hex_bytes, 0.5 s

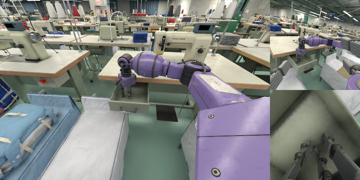R -52 459 519, 0 100 0, -48 0 88, 26. L -315 109 150, 76 7 64, 61 -39 -69, 128. Camera 480, 0 62 78, 100 0 0

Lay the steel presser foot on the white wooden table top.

800800800800800800F0D800800800800800800000
